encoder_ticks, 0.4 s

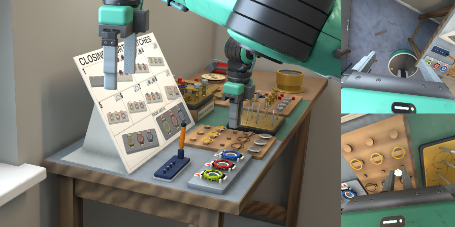R joints 105 74 -117 122 -94 77 -115, 459 -380 47, 1 0 -100, -30 -95 0, 19. L joints 117 37 -100 86 -69 97 -132, 629 216 309, 0 0 -100, 0 -100 0, 110. Torso joints 579. Base. Camera 373 1141 545, 17 -94 -30, -98 -19 4
3243,2889,711,3435,979,2919,737,19,3376,2472,905,3026,1258,3157,548,110,579,0,0,2048

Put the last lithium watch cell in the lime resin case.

3241,2738,726,3461,1003,2901,904,17,3378,2472,905,3025,1259,3158,547,110,577,0,0,2048
